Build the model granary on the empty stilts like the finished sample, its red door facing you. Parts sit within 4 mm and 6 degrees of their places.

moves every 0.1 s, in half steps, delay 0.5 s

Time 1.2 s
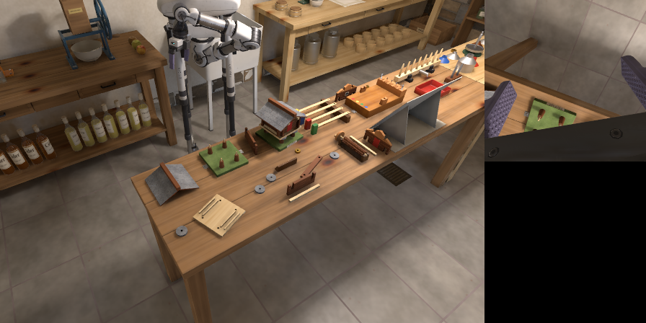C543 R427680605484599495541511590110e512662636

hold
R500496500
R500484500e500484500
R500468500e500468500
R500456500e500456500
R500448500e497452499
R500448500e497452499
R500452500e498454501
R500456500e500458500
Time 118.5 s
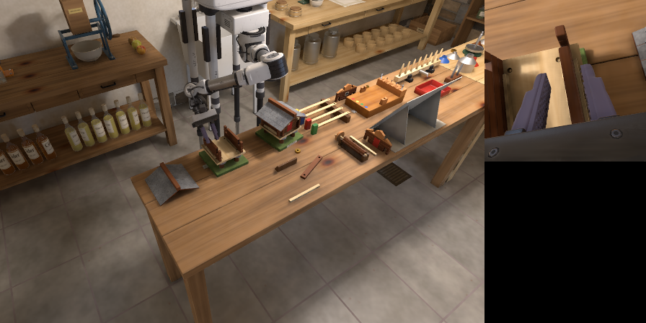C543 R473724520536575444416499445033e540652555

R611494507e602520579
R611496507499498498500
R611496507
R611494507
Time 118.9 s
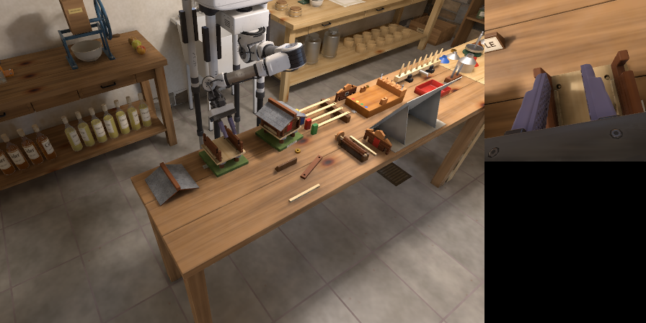C543 R495720522537574444417499445033e561648567

R610496510e570514606
R610496510499498498500e569536607
R611496512e554526609
R611494512
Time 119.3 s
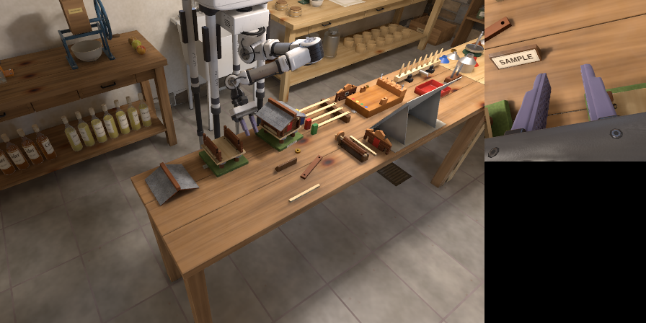C543 R518719523537574444417499444033e581649585

R610494515499498498500
R609496517
R610496519497498499500e511498604
R609494522
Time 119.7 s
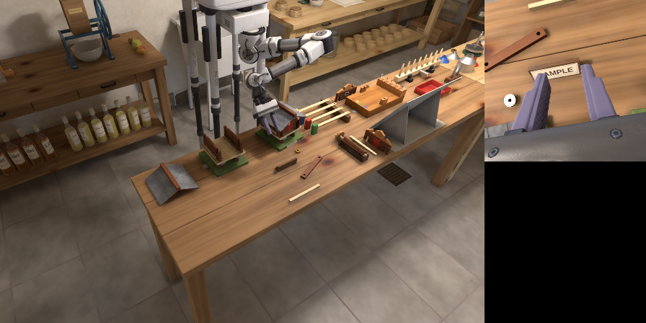C543 R542718525538573444418500443033e594654608

R607494523
R607496523500498500500
R608496524e493500575
R607494527499498498500e489498568
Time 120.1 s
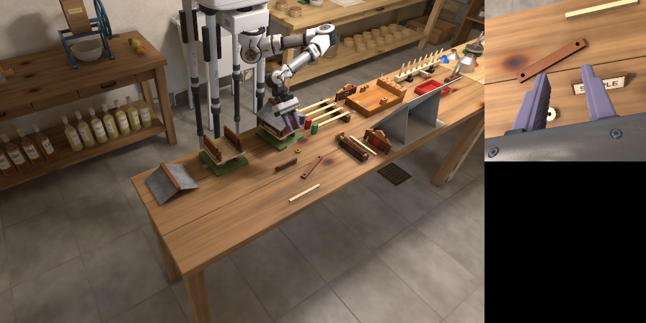C543 R565717528539573444418500443033e599654630

R608494529e488498562
R608494529499498498500e488500553
R608494529e488500548
R606494530497498499500e488502539
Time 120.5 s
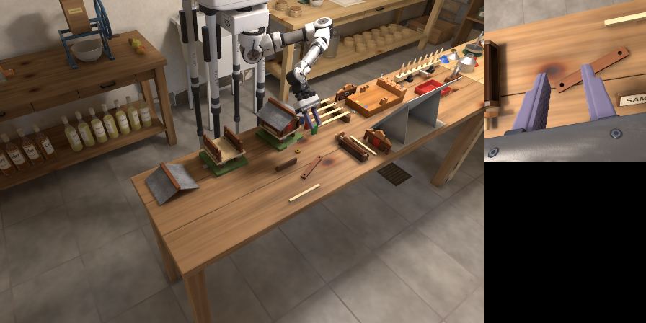C543 R588716533540572444419500442033e599654649

R606494530
R606496530499498498500
R606498530
R606502530
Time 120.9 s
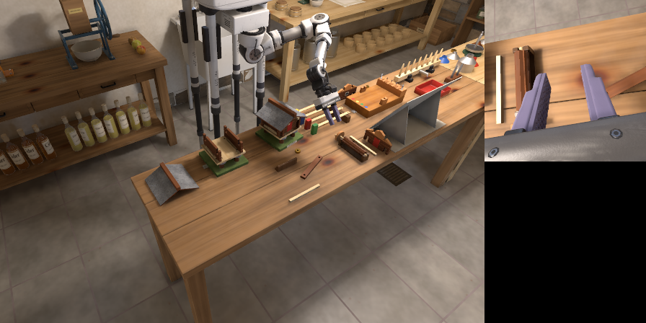C543 R611715539541572444419500441033e597654660

R605508531
R597522530499498498500e506522499
R588534528
R570542523
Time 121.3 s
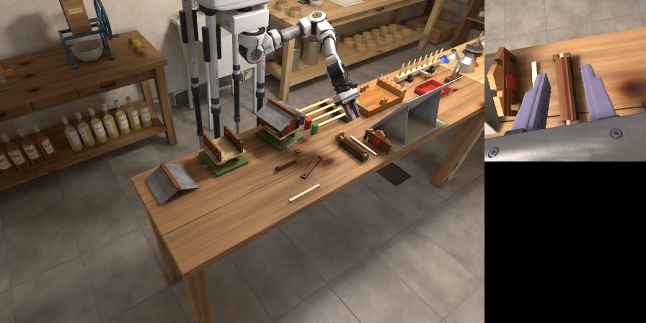C543 R636714546542571444420500440033e595655666

R549548518
R529540513
R516532510
R507518505
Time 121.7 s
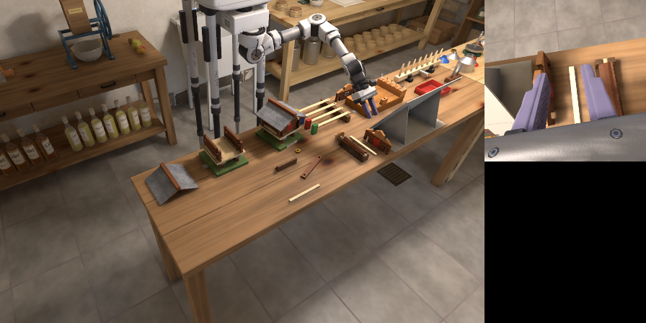C543 R655717551543571444420500440033e596660666

hold
hold
hold
R506510490
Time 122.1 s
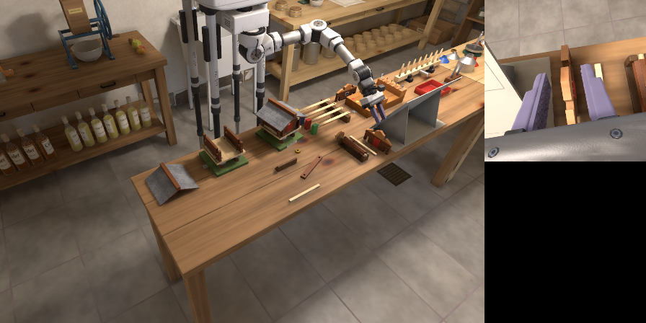C543 R664726555543571444420500440033e598667666

R515524481500498500500
R516540479
R514548484500498500500
R507550492
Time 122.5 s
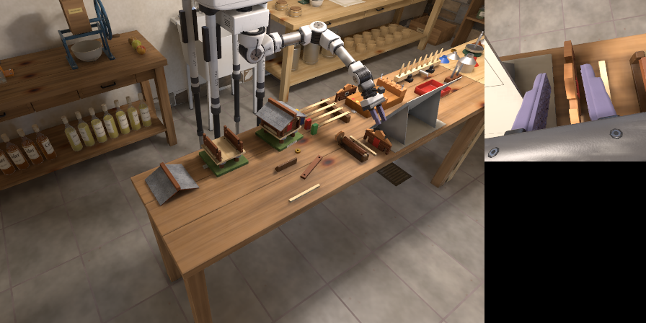C543 R665728555543571444420500439033e598667666

R503548496
R500538500
R501526502
R500512500
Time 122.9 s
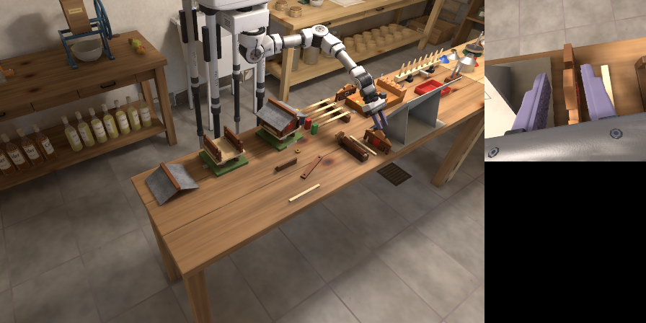C543 R668735551544571444421500439033e600672661

R500506500
hold
R500500500500500500467
hold
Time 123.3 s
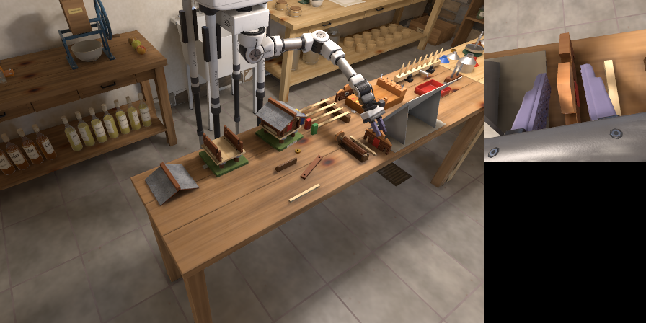C543 R668743551544571444421500438033e600677659

hold
hold
hold
hold
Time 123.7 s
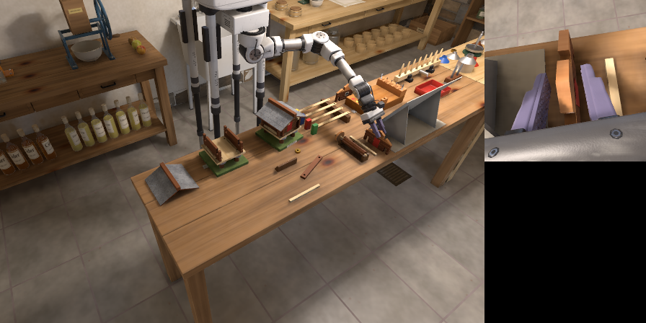C543 R668744551544571444421500438033e600677659

hold
hold
R498476501
R493450499500504500500
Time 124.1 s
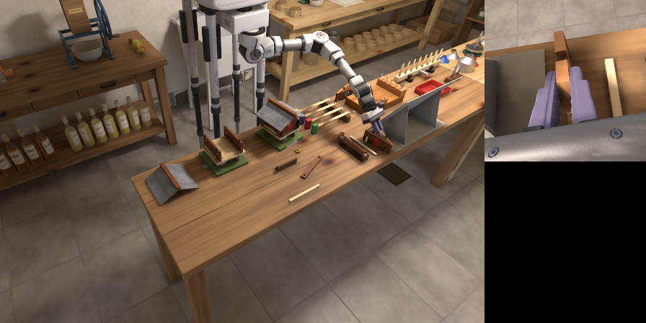C543 R668744551544571444421500438011e600677659

R476424496500508500500
R457414490500512500500
R433420477500516500500e490448516
R416434466500520500500e491452509
R407452452500522500500e495464498
R404464441500524500500e500478487
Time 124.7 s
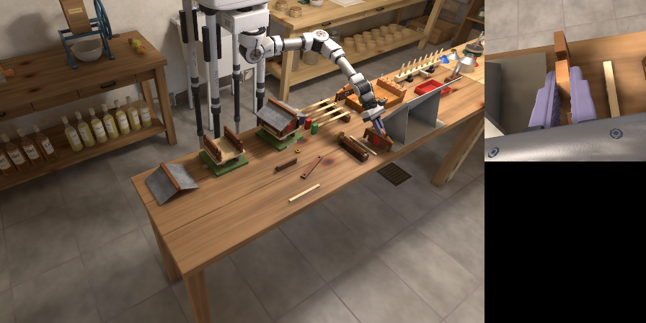C543 R666735551542571443420500440011e599672661

R403472435500524500500e504484476
R403476435500526500500e505486470
R401478435498528501500
R398478439499528503500
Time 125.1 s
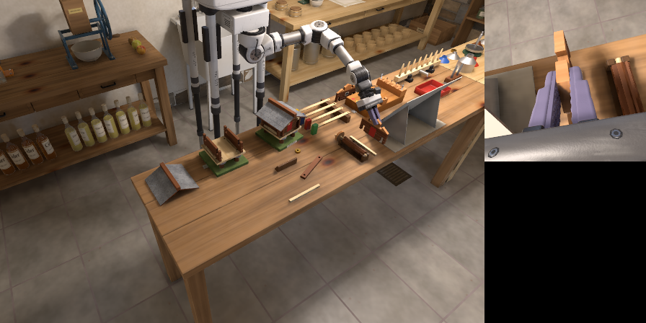C543 R652721545536570439413501450011e598662663

R395480445501528502500
R391480451500530500500
R388484460500532500500
R386484468500532500500
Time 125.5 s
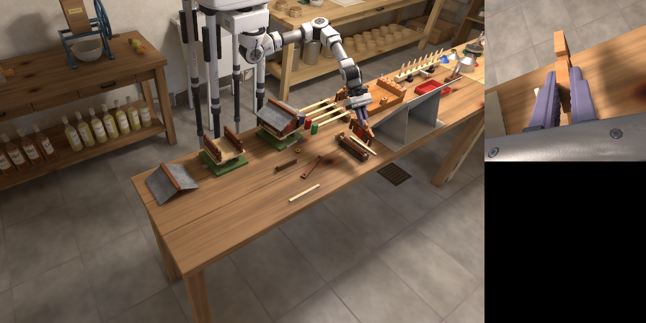C543 R632715532524570433406501466011e599659657

R384484473500532500500
R382484478498532501500
R381486485498532501500
R380486493500532500500
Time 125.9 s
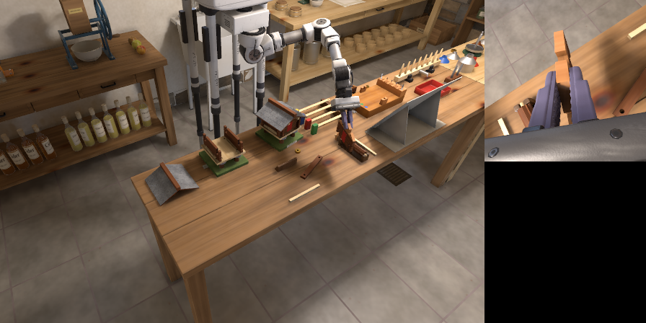C543 R609711521509571430401500487011e600658651

R378486498500532500500
R379486504500532500500
R380486510501532502500
R383486516501532502500
